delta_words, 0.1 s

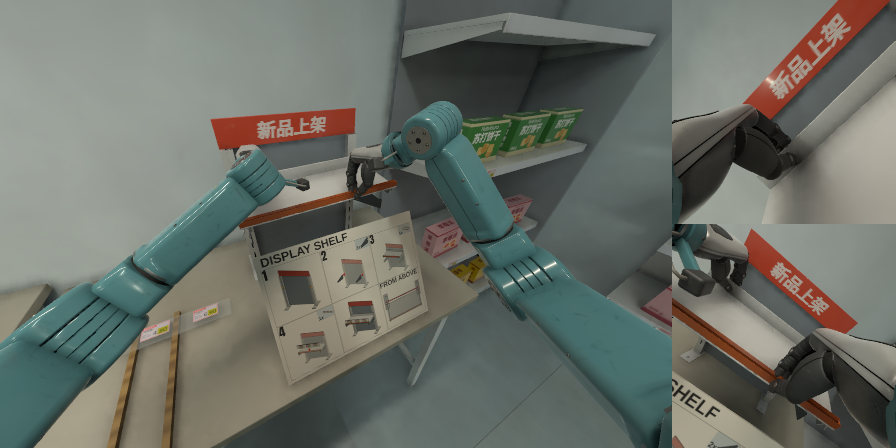R 45 237 478, -21 96 19, -43 -26 86, 5, tips 16 34 124, 21 53 125, 8 54 125. L -202 227 519, -30 77 56, 33 64 -70, 0, tips 16 -38 122, 22 -52 125, 5 -52 124. Base. Head -12 35. Camera 588, 0 57 82, 100 0 0

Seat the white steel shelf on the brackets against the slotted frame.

R left 10 down 3 away 31 tipnear 2 tipleft 1 close 5t507536482i499479489m498486493 L left 10 down 4 away 31 tipnear 1 tipleft 1t501471485i497522488m500511493 B500500500
